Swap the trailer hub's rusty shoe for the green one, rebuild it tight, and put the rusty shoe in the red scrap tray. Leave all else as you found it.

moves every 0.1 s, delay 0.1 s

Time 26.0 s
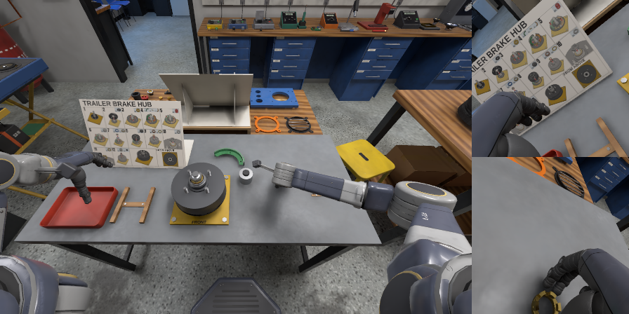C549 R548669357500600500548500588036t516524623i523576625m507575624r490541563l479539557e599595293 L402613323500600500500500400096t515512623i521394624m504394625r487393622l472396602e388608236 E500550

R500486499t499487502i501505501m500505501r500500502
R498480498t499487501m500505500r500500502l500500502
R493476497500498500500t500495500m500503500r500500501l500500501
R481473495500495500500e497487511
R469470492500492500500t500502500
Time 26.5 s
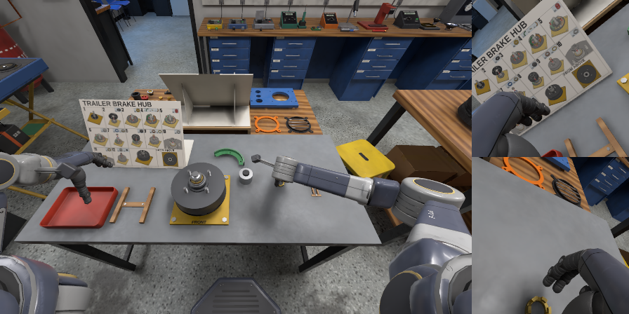C549 R545659356500600500546500589052t515513624i524579626m507580625r490540565l479539559e601593294 L402613322500600500500500400096t515512623i521394624m504394625r487393622l472396602e388608236 E500550

R462469491500490500500m500499500
R461470491500489500500e483489518
R461471490500489500500e481487519
R461470490500490500500e479488519
R461470490500490500500e477488519
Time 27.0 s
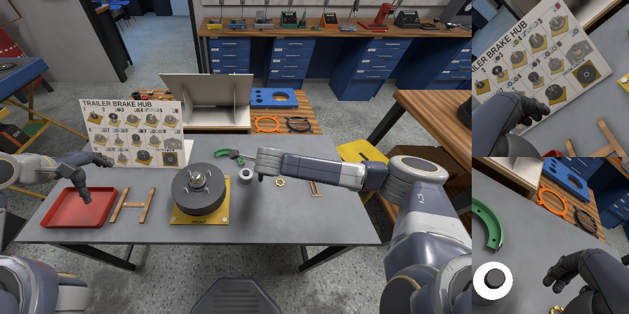C549 R524643351500600500528500596050t515514625i524579626m507579625r490540566l479539560e593586303 L402613322500600500500500400096t515512623i521394624m504394625r487393622l472396602e388608236 E500550

R461471490500490500500e476487518
R461471490500490500500e475488516
R461470490500489500500e473486515
R461472490500489500500e472486514
R460475489500490501500e471488512
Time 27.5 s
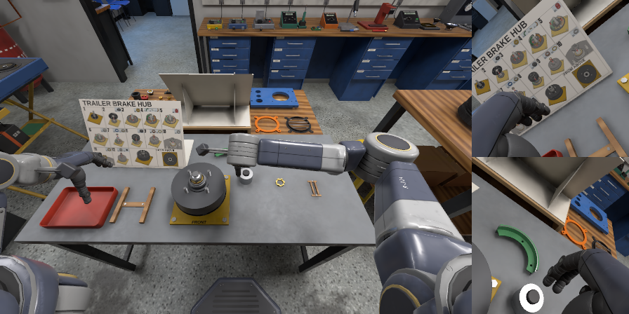C549 R501626346501600500508500600050t515515625i524579626m507579625r490540566l479539560e579578313 L402613322500600500500500400096t515512623i521394624m504394625r487393622l472396602e388608236 E500550

R457481489500490501500e466491510
R455487489500489500500e463491509
R454493488500489500500e463493507
R455498488500490500500
R465502491500492501500
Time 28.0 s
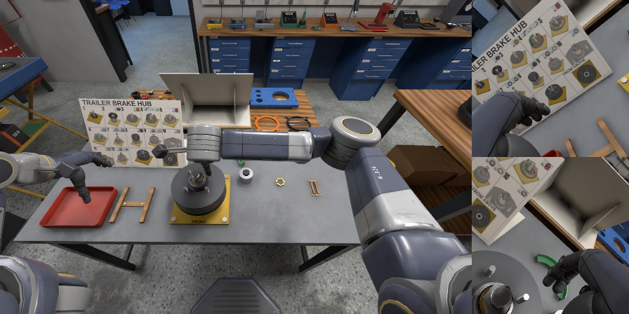C550 R476618341501600500488500599050t515515625i524579626m507579625r490540566l479539560e560572319 L402612322500600500500500400096t515512623i521394624m504394625r487393622l472396602e388608236 E500550

R478504494500495501500
R491503496
R499501498
hold
hold
